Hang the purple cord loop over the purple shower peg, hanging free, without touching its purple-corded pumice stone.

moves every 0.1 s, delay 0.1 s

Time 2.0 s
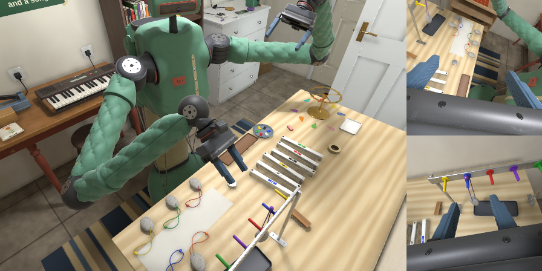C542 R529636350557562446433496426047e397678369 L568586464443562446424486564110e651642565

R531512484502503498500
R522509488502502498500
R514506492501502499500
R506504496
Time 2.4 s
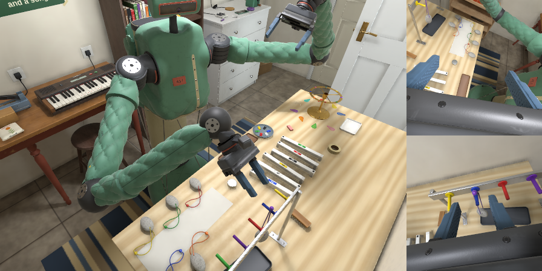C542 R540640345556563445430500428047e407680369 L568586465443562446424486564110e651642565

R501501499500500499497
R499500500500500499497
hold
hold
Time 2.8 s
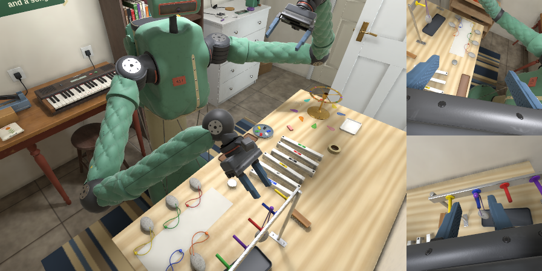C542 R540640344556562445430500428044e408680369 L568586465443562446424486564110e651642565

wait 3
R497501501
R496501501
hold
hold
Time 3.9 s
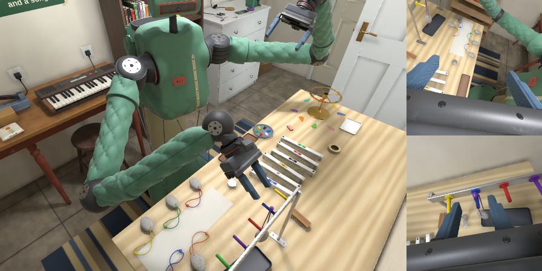C542 R541642343556562445430500428044e407681369 L568586465443562446424486564110e651642565

R510514490
R510514490
R508512491499500500494
R507511493
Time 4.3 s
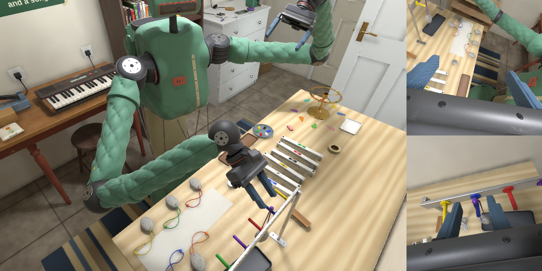C542 R545647339556562445430500428035e409683370 L568586464443562446424486564110e651642565

R505509494500500500494
R503508495
R502506497500500500497
R501504499
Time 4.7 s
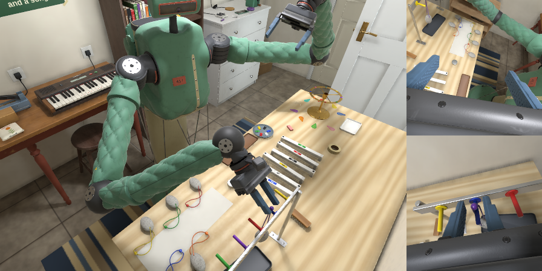C542 R547650337556562445430500428026e410684370 L568586465443562446424486564110e651642565

hold
hold
R499500500500500499494
hold
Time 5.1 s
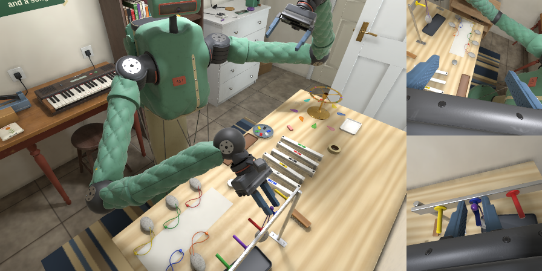C542 R547651337556562445430500428020e410685370 L568586465443562446424486564110e651642565

R499501501500500500494
hold
R499500501500500500495
hold
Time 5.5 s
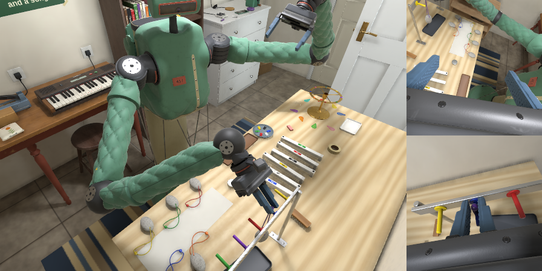C542 R547651337556562445430500429011e410685370 L568586465443562446424486564110e651642565

R499501501500500500497
hold
R499501501500500500497
hold
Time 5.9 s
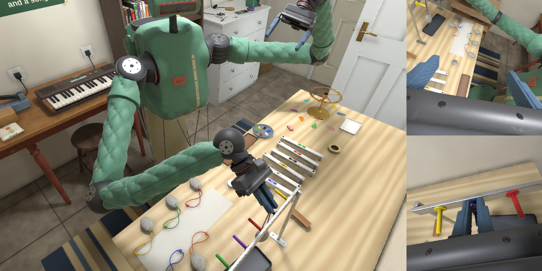C542 R547651337556562445430500429010e410685370 L568586465443562446424486564110e651642565

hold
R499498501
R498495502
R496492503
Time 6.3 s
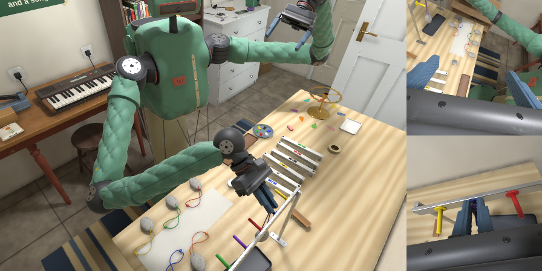C542 R547650337556562445430500429010e411684370 L568586465443562446424486564110e651642565

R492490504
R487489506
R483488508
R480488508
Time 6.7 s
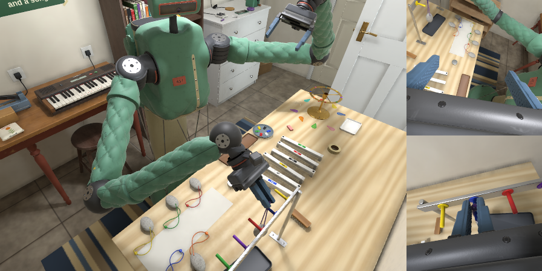C542 R543645339556562445430500429011e408682370 L568586465443562446424486564110e651642565

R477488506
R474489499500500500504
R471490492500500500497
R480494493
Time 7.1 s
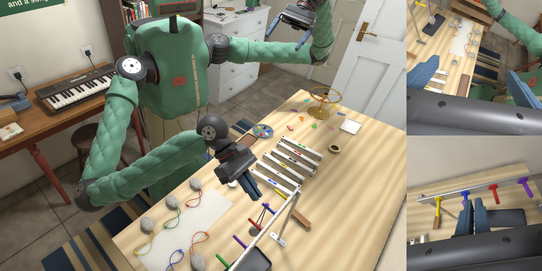C542 R533641339556562445430500429005e400680370 L568586465443562446424486564110e651642565

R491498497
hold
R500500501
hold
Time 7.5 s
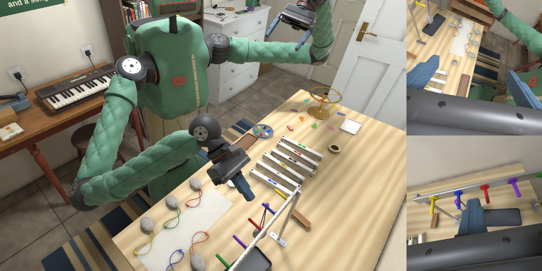C542 R531640338556562445430500429000e398679370 L568586464443562446424486564110e651642565

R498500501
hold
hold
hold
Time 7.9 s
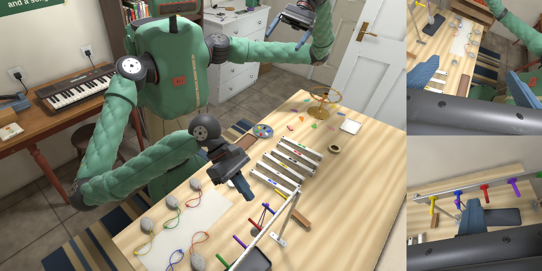C542 R531640338556562445430500429000e398679370 L568586464443562446424486564110e651642565

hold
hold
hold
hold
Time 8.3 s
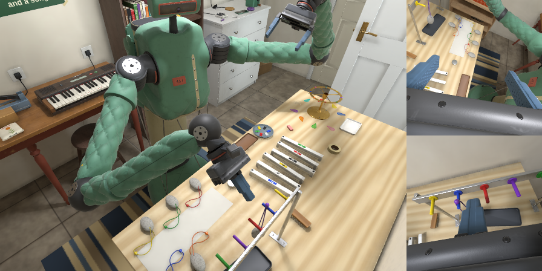C542 R531640338556562445430500429000e398679370 L568586464443562446424486564110e651642565

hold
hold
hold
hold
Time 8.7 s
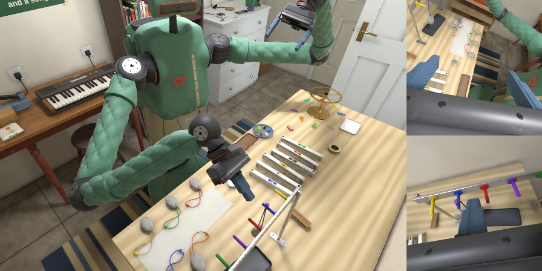C542 R531640338556562445430500429000e398679370 L568586464443562446424486564110e651642565

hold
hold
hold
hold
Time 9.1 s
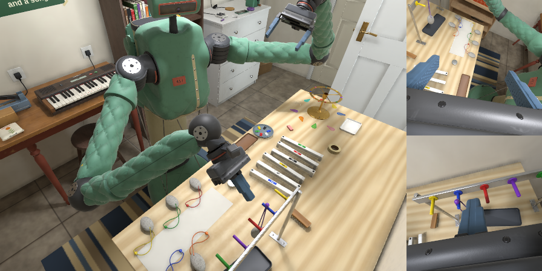C542 R531640338556562445430500429000e398679370 L568586464443562446424486564110e651642565

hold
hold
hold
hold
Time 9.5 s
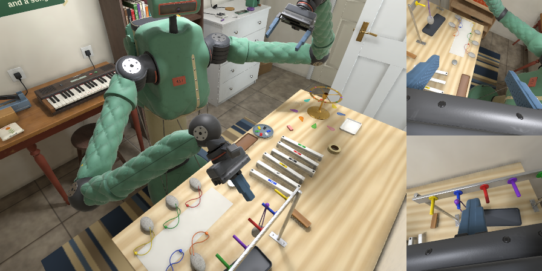C542 R531640338556562445430500429000e398679370 L568586464443562446424486564110e651642565

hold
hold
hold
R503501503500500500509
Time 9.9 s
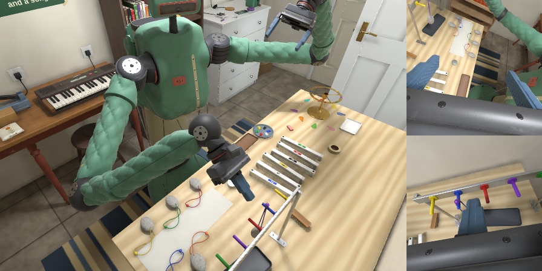C542 R531640338556562445430500429000e398679370 L568586464443562446424486564110e651642565

R508503506500500500522
R513505509
R516506511500500500530
R517508509
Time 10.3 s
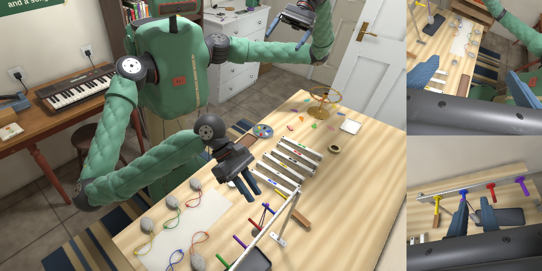C542 R537642342556562445430500429030e403680369 L568586464443562446424486564110e651642565

R517510506500500499496
R513512500
R510513495
R507512494
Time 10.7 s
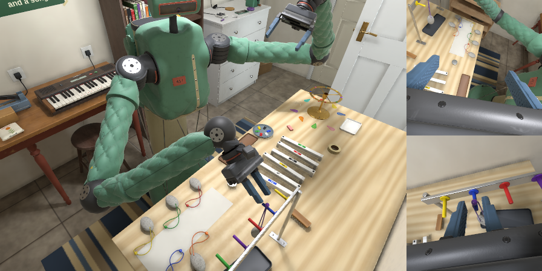C542 R542646341556562445430500429026e407683370 L568586465443562446424486564110e651642565

R505511494
R504509495
R503507497
R501504499
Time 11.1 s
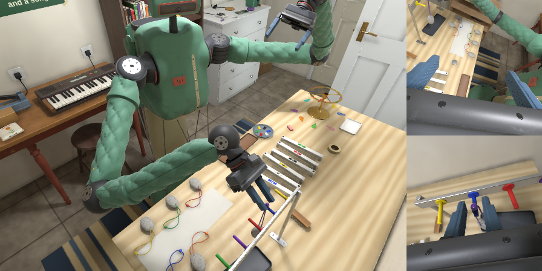C542 R544650339556562445430500429026e408685371 L568586465443562446424486564110e651642565

hold
hold
R499500500500500500494
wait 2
R499500501500500500494
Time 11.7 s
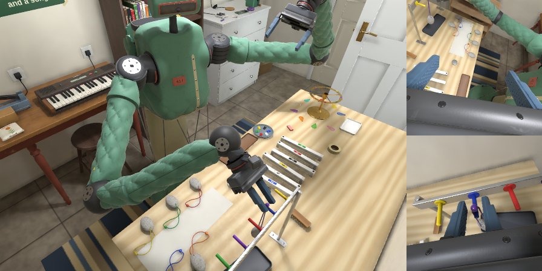C542 R545650339556562445430500429020e408685371 L568586465443562446424486564110e651642565

hold
R498500501500500500495
hold
R499501501500500500497
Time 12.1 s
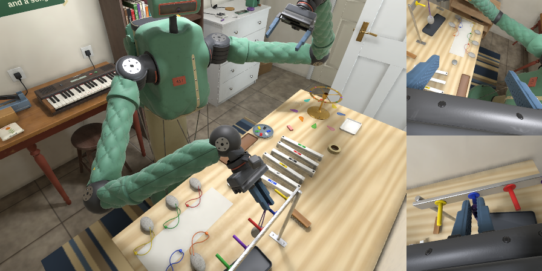C542 R545650339556562445430500429011e408685371 L568586465443562446424486564110e651642565

hold
R499501500500500500497
hold
hold
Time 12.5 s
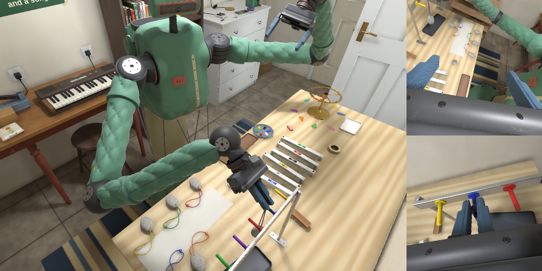C542 R545650339556562445430500429011e408685371 L568586465443562446424486564110e651642565

hold
R499498501
R498495501
R496492502
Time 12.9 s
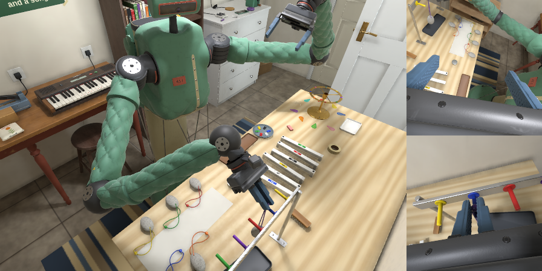C542 R545649339556562445430500429011e408684370 L568586464443562446424486564110e651642565

R493490504500500500497
R489489506
R485488506
R481488504
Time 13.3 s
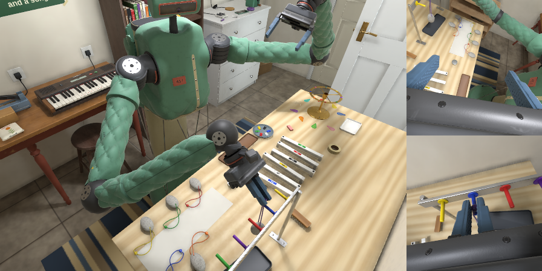C542 R540644341556562445430500429011e406682370 L568586465443562446424486564110e651642565

R478488500
R475488495
R472489490
R471490484
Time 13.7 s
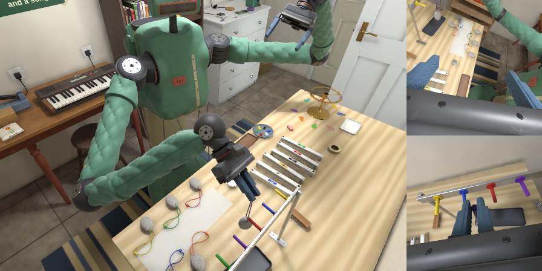C542 R531640339556562445430500429011e398679370 L568586465443562446424486564110e651642565

R470491479
R471492476
R472491475
R477492477
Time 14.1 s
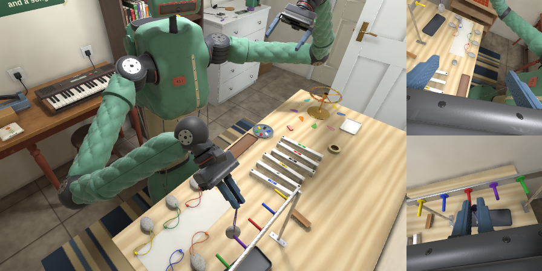C542 R520636329556562445430500428011e388676371 L568586464443562446424486564110e651642565

R481493478
R488495483
R492496487
R496498492
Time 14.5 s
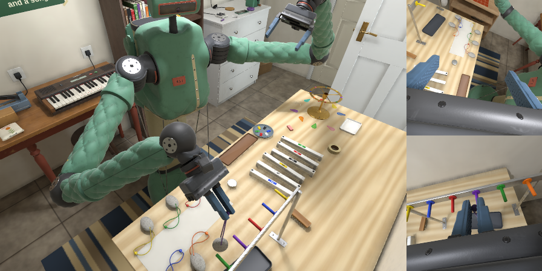C542 R514634321556562445430500429011e384674371 L568586464443562446424486564110e651642565

R498499495
R500499498
R502499499
hold
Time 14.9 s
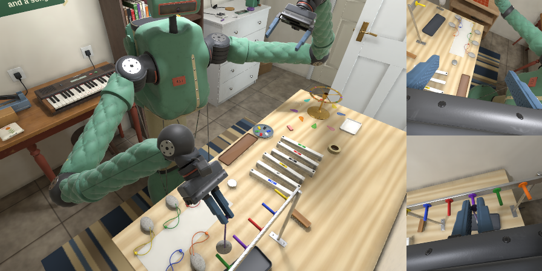C542 R514633320556562445430500429011e384674371 L568586464443562446424486564110e651642565

hold
hold
hold
hold
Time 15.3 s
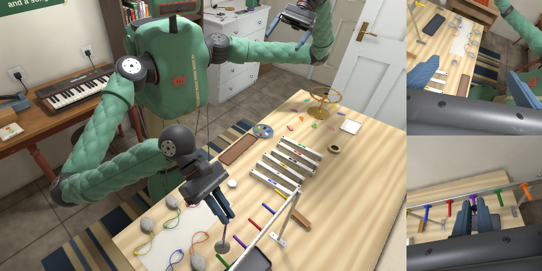C542 R514633320556562445430500429011e384674371 L568586464443562446424486564110e651642565

hold
R501500502
hold
hold
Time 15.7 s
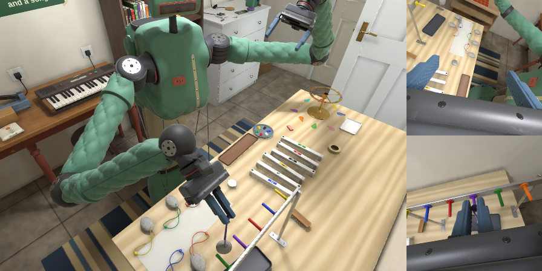C542 R515633320556562445430500429011e385674371 L568586464443562446424486564110e651642565

hold
hold
hold
R501501500
R503501498
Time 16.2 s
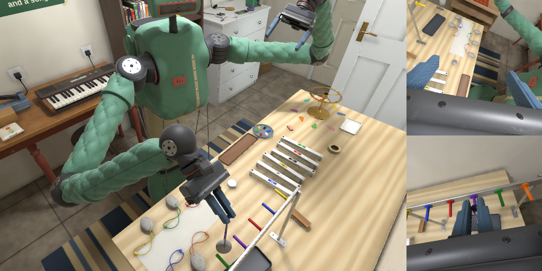C542 R515633320556562445430500429011e385674371 L568586464443562446424486564110e651642565

R505501498
R506500498
R508500498
R510500497
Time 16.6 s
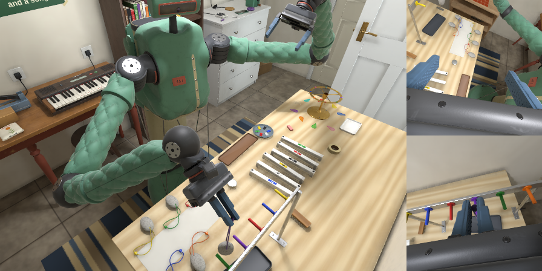C542 R518634318556562445430500429011e388674370 L568586464443562446424486564110e651642565

R510501497
R510502497
R508504496
R506507495
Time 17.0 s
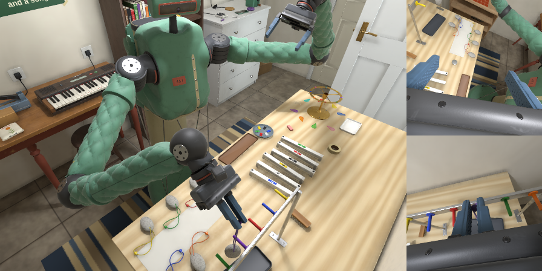C542 R522634316556562445430500429011e392674369 L568586464443562446424486564110e651642565

R503510495
R502514496
R501517497
R500518497
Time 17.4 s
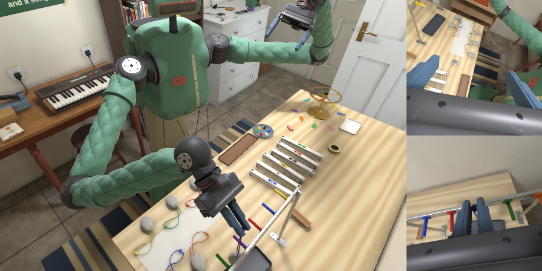C542 R524640314556562445430500429011e392677370 L568586464443562446424486564110e651642565

R500518498
R499518500
R499515501
R499513501
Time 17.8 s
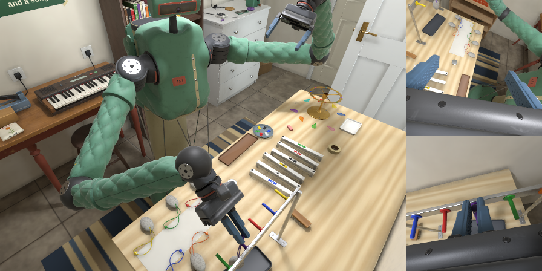C542 R524647314556562445430500429011e390680371 L568586464443562446424486564110e651642565

R500510501
R500506501
R499504501
R499503501
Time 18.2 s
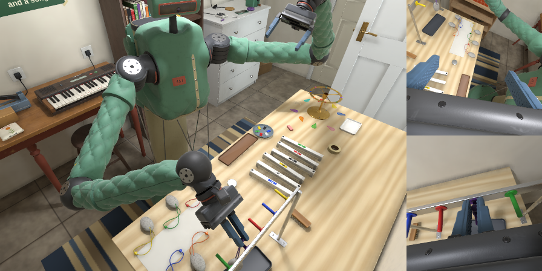C542 R524650314556562445430500429011e389681372 L568586464443562446424486564110e651642565

hold
hold
hold
hold
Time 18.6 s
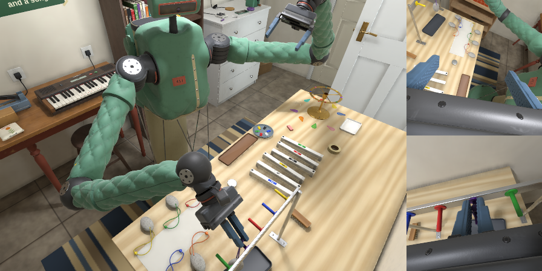C542 R524650314556562445430500429011e389682372 L568586464443562446424486564110e651642565

hold
hold
hold
hold
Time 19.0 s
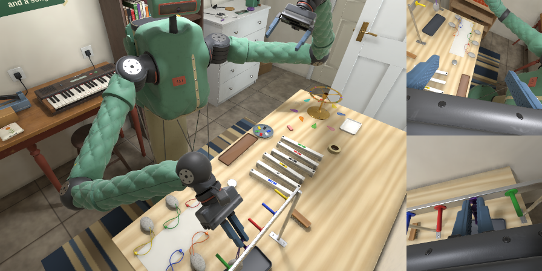C542 R524650314556562445430500429011e389682372 L568586464443562446424486564110e651642565

hold
hold
R499501501500500500518
hold
hold
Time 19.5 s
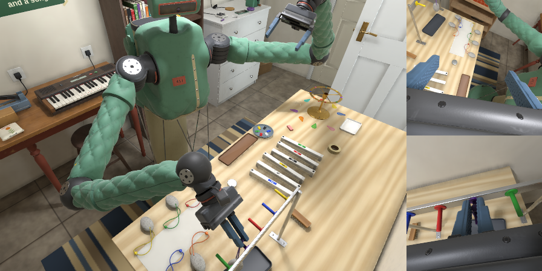C542 R524650314556562445430500429019e389682372 L568586464443562446424486564110e651642565

hold
hold
hold
R498498502
R495494505
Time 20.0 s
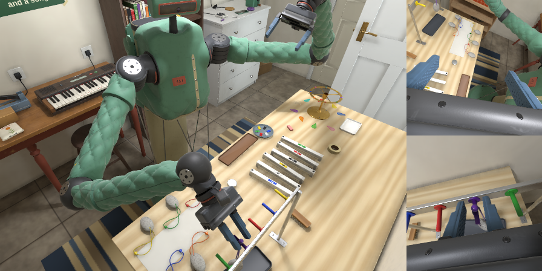C542 R524650314556562445430500429029e389682372 L568586464443562446424486564110e651642565

R490487509500500500506
R485480514
R481474519500500500511
R477469522
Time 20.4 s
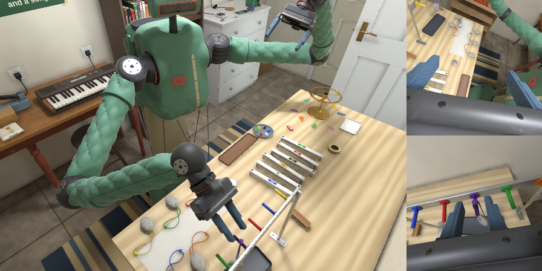C542 R518643319556562445430500429040e385678372 L568586464443562446424486564110e651642565

R477468522500500500504
R479472520
R483477516
R488484512
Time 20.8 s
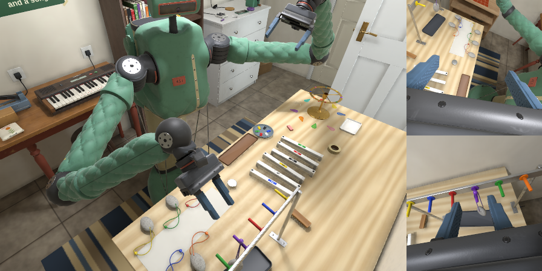C542 R510630327556562445430500429044e380673372 L568586464443562446424486564110e651642565

R493491507
R497497504
hold
R499500501
